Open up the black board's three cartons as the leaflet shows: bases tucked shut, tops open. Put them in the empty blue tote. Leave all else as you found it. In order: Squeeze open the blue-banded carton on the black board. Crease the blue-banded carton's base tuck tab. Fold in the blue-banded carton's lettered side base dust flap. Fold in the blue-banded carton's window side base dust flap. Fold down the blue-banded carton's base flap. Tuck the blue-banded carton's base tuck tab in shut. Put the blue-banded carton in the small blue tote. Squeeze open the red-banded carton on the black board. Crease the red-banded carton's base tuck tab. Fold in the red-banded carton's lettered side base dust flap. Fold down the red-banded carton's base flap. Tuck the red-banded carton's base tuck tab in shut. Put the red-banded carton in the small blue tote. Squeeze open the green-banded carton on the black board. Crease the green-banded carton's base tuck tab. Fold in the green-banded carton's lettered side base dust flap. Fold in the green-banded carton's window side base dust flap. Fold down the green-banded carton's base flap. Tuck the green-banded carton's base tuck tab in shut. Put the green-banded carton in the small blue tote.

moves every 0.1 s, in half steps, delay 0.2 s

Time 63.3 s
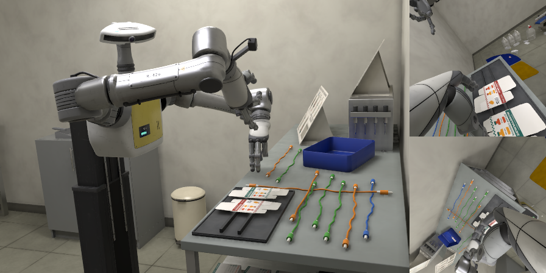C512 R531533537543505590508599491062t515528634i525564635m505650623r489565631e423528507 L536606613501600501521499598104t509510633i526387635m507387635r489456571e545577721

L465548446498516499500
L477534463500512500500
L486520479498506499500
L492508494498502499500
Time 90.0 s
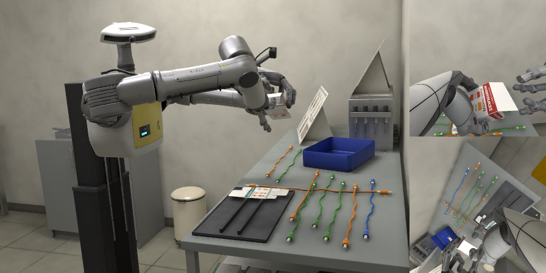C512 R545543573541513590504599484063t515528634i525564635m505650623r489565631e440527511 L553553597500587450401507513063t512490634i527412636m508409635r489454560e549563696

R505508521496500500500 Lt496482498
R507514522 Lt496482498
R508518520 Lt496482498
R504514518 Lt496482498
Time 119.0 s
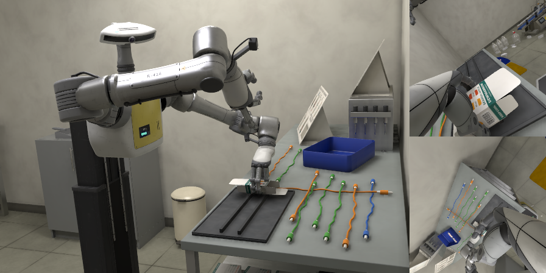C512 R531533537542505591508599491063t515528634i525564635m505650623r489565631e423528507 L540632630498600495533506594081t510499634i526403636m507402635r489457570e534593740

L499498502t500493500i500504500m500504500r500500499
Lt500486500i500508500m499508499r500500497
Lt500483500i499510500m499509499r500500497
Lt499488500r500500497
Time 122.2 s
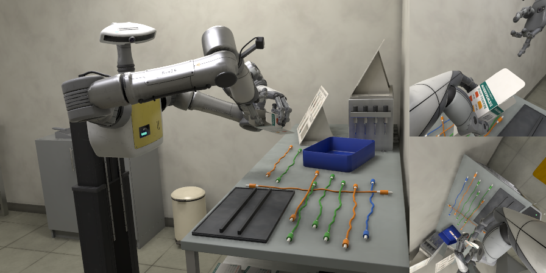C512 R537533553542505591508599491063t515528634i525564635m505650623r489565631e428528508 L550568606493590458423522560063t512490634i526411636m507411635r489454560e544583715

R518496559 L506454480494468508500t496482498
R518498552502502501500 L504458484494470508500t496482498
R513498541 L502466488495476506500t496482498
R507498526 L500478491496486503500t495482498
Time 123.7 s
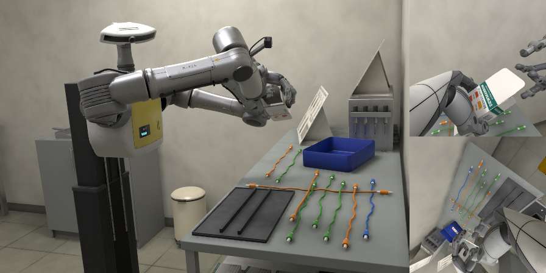C512 R544533570543504590508599492063t515528634i525564635m505650623r489565631e437527510 L553554598502586449406518528063t512490634i526411635m507411635r489454560e546574696

Lt494482498
R500500504 Lt494482498
R503506515496498498500 Lt494482498
R506512528495498497500 Lt494482498
R509516534495498497500 Lt494482498m500509498
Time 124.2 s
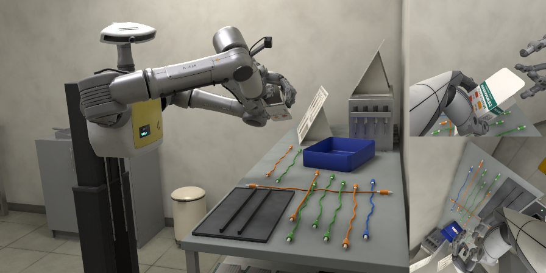C512 R544533570543504590508599492063t515528634i525564635m505650623r489565631e437527510 L553554598502586449406518528063t512490634i527411635m507411635r489454560e546574696

R510516532494498499500 Lt494482498
R509518530 Lt494482498
R508520524 Lt494482498
R503524508 Lt494482498
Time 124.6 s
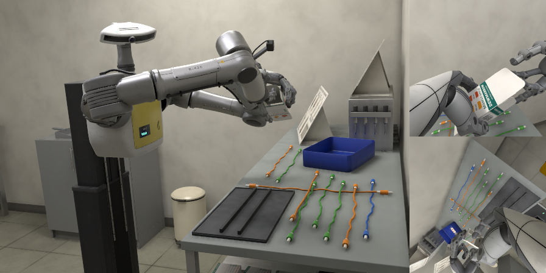C512 R546537576541507591509599488063t515528634i525564635m505650623r489565631e441528511 L553554598502586449406518528063t512490634i527411635m508411635r489454560e546574696

R498526495 Lt494482498
R497526492e501512498 Lt494482498
R500524496e503508499 Lt494482498
R502522501 Lt494482498
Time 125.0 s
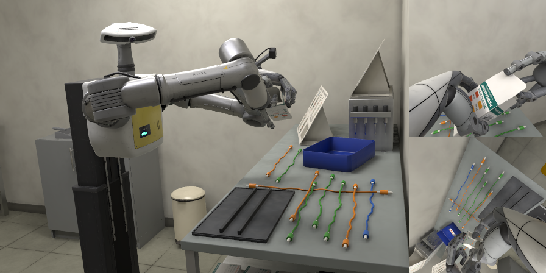C512 R547542578541508591509599488063t515528634i525564635m505650623r489565631e442530511 L553554598502586449406518528063t512490634i527411635m508411635r489454560e546574696

R503520506 L500498504t494482498
R503516511 Lt494482498
R502512513 Lt494482498
R501506512 Lt494482498
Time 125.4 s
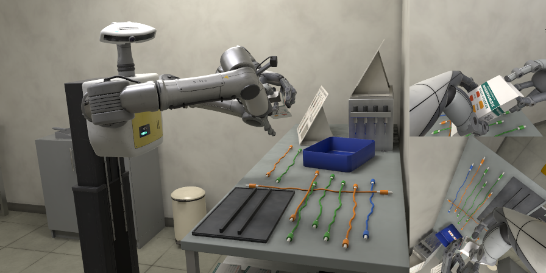C512 R548547577541507591510599488064t515527634i525564635m505650623r489565631e441532511 L553554598502586449406518528063t512490634i527411635m508411635r489454560e546574696

R496496507 Lt493482498
R483478502 Lt493482498
R470462502 Lt493482498
R465468506497500501500 Lt493482498
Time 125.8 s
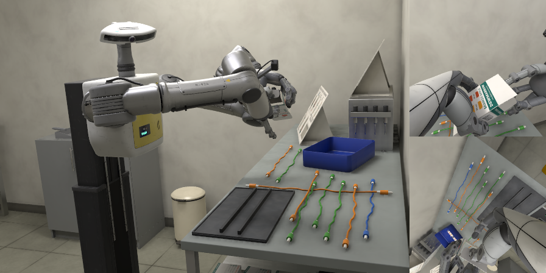C512 R548549578541507591509599488063t515528634i525564635m505650623r489565631e442532511 L553554598502586449406518528063t512490634i527411635m508411635r489454560e546574696

R467484512495500502500 Lt493482498
R472494515493500501500 Lt493482498
R476496516495500502500 Lt493482498
R490494528496500503500 Lt493482498
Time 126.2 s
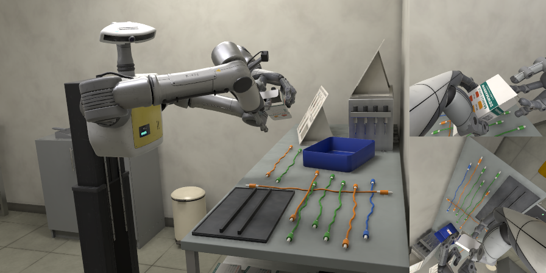C512 R541544579541509591509599486063t515528634i525564635m505650623r489565631e437529510 L553554598502586449406518528063t512490634i527411635m508411635r489454560e546574696

R507492538 Lt493482498
R527494530 Lt493482498
R540494514 Lt493482498
R540498505 Lt493482498
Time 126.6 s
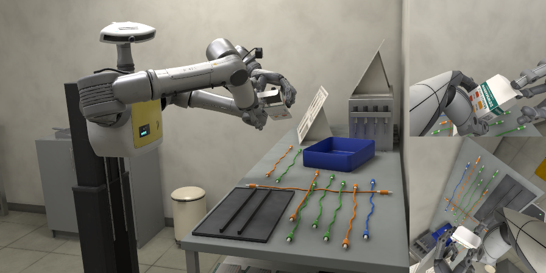C512 R539543584542512590508598483063t515528634i525564635m505650623r489565631e438527510 L553554598502586449406518528063t512490634i527411635m508411635r489454560e546574696

R531502505e534498513 Lt493482498
R519502510e522496509 Lt493482498
R509500509498500499500e521506507 Lt493482498
R499496488499494502500e512510502 Lt493482498
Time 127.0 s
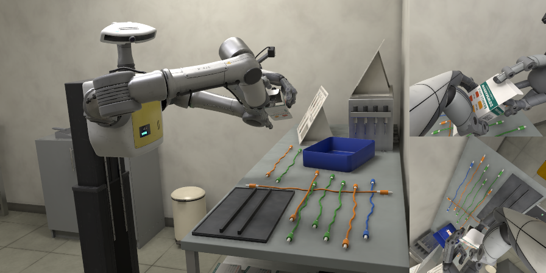C512 R548543586541513590508598483063t515528634i525564635m505650623r489564631e445527513 L553554598502586449406518528063t512490634i527411635m508411635r489454560e546574696

R493490467502490505500e506506501 Lt493482498
R494490456502492505500 Lt493482498
R502494458500492504500 Lt493482498
R515494472500490504500 Lt493482498
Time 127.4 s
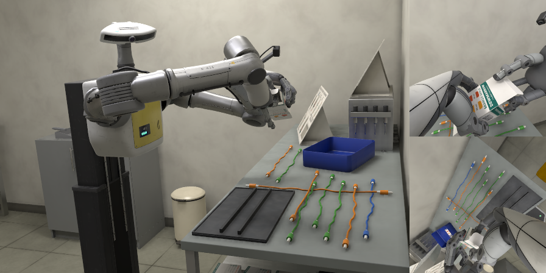C512 R548542583537513592506598483063t515528634i525564635m505650623r489564631e447527513 L553554598502586449406518528063t512490634i527411635m508411635r489454560e546574696

R527492487501488507500 Lt493482498
R533492493501488507500 Lt493482498
R533492497501486507500 Lt493482498
R527494517501480512500 Lt493482498
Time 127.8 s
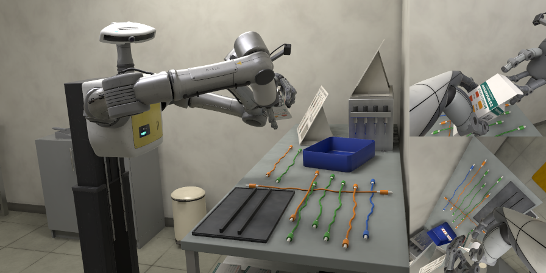C512 R551541576530514595503599484063t515528634i525564635m505650623r489564631e452528515 L553554598502586449406518528063t512490634i527411635m508411635r489454560e546574696

R519492537501474516500 Lt493482498
R495496540501480512500 Lt493482498
R470500532499490506500 Lt493482498
R458502521499496502500 Lt493482498
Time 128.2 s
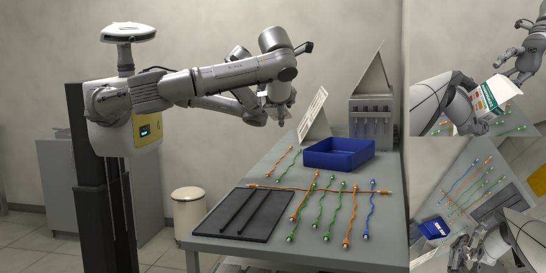C512 R557540578513515598496599485063t515528634i525564635m505650623r489564631e466528523 L553554598502586449406518528063t512490634i527411635m508411635r489454560e546574696

R460502515501500498500 Lt493482498
R476506516499512493500 Lt493482498
R492508519498524487500e458496478 Lt493482498
R498506517498528483500 Lt493482498i499507500
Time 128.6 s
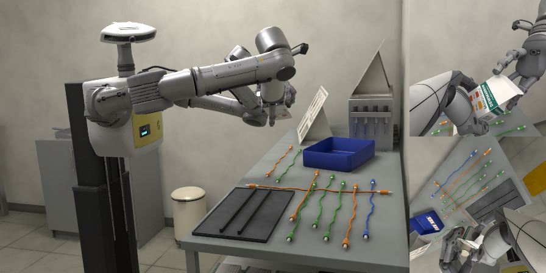C512 R550541583509515598495599485063t515528634i525564635m505650623r489564631e463528521 L553554598502586449406518528063t512490634i527411635m508411635r489454560e546574696

R497506514499528481500 Lt493482498
R494508511502526483500 Lt493482498
R495510506506524485500 Lt493482498
R495514497510514489500 Lt492482498
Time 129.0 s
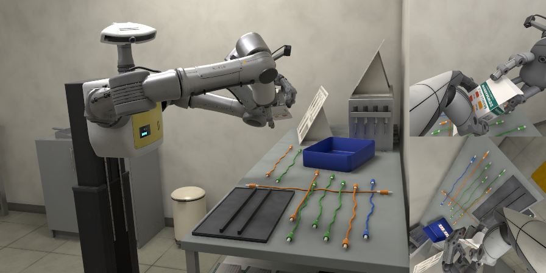C512 R550543586529514594504599484063t515528634i525564635m505650623r489564631e452528516 L553554598502586449406518528063t512490634i527411635m508411635r489454560e546574696

R496516491511504492500 Lt492482498
R497510494506500497500 Lt492482498
R497502501 Lt492482498
Lt492482498
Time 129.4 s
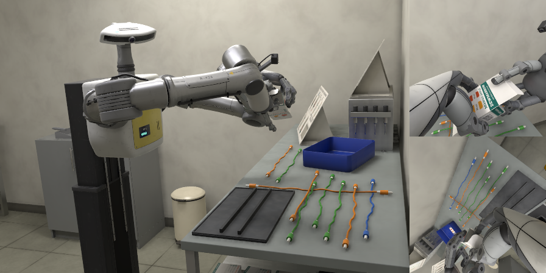C512 R549546585541505591511599489063t515528634i525564635m505650623r489564631e445532512 L553554598502586449406518528063t512490634i526411636m508411635r489454560e546574696

Lt492482498
R499500502503500499500 Lt492482498
R497512494515500497500 Lt492482498
R494524486527500496500 Lt492482498
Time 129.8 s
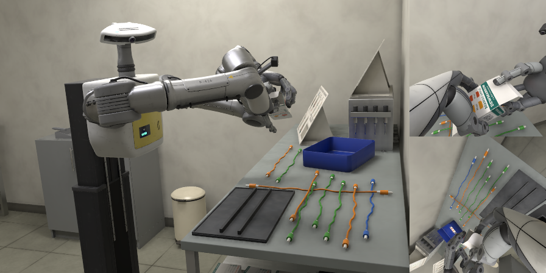C512 R549546585540505591511599490063t515528634i525564635m505650623r489564631e445532512 L553554598502586449406518528063t512490634i526411636m508411635r489454560e546574696

R494528486525500495500 Lt492482498
R496524491520500492500 Lt492482498
R497520496514498494500 Lt492482498
R496518498 Lt492482498
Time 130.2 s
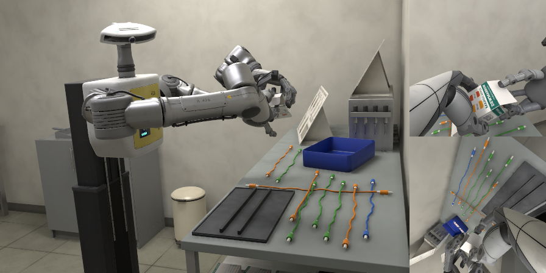C512 R549550582540490591513599505063t515528634i525564635m505650623r489565631e442541510 L553554598502586449406518528063t512490634i526411636m508411635r489454560e546574696

R498514499494502503500 Lt492482498
R501510503484504505500 Lt492482498
R502506510484502505500 Lt492482498
R501502512486500504500 Lt492482498
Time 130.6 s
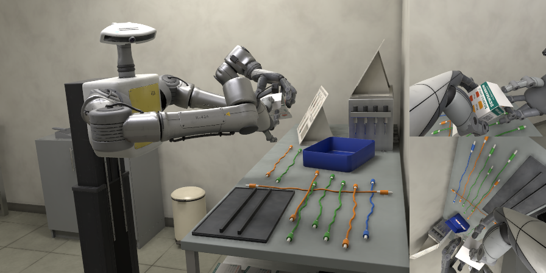C512 R548554581540486590515599509063t515528634i525564635m505650623r489565631e440546509 L553554598502586449406518528063t512490634i526411636m508411635r489454560e546574696

R494494495486502504500 Lt492482498
R485482476484502505500 Lt492482498
R480472469484502505500 Lt492482498
R482462470486502506500 Lt492482498
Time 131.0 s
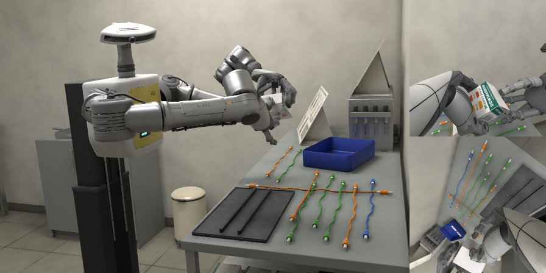C512 R549555581542497591512599498063t515528634i525564635m505650623r489565631e441541510 L553554598502586449406518528063t512490634i526411636m508411635r489454560e546574696

R487450482488502505500e500458504 Lt492482498
R492446494491500504500e505458507 Lt492482498
R496464503495500502500e508474506 Lt492482498
Re505494503 Lt492482498
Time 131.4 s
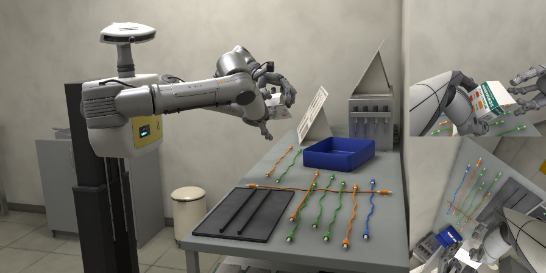C512 R545548574543508590507599488063t515528634i525564635m505650623r489565631e438532510 L553554598502586449406518528063t512490634i526411636m508411635r489454560e546574696

Lt492482498
Lt492482498
R497498505 Lt492482498
R502500517497500501500 Lt492482498
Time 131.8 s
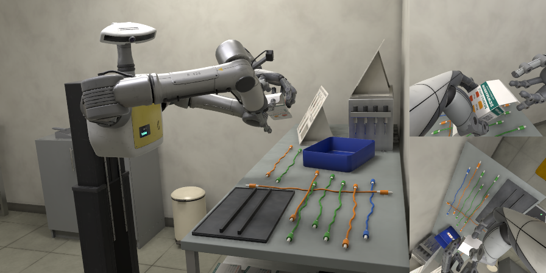C512 R545544574543510590507599485063t515528634i525564635m505650623r489565631e438528510 L553554598502586449406518528063t512490634i526411636m508411635r489454560e546574696

R507504529496500500500 Lt492482498
R509516525501500498500 Lt492482498
R507526517508498497500 Lt492482498
R505532512 Lt492482498
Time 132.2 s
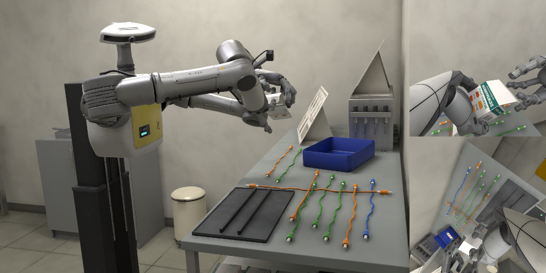C512 R546544576543512589507598484063t515528634i525564635m505650623r489565631e440528511 L553554598502586449406518528063t512490634i526411636m508411635r489454560e546574696

R507530513504500497500 Lt492482498
R506524514506500497500 Lt492482498
R505520516511498497500 Lt492482498
R503512515514498496500 Lt492482498
